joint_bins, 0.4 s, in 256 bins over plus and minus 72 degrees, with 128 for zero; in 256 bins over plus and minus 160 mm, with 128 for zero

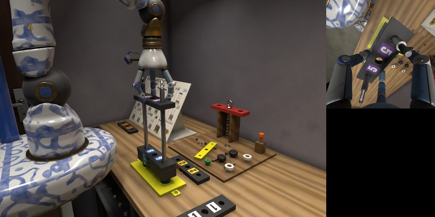R joints 10 -6 -1 128 0 59 -12, 343 -53 281, -3 1 -100, 100 1 -3, 73, tips 0 -34 148, 45 29 149, -37 26 147. Torso joints 578. Base. Camera 21 -615 431, 52 81 -28, 84 -54 -3

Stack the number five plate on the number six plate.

128 148 128 143 128 93 127 103 128 128 128 128 128 128 128 128 128 128 128 128 128
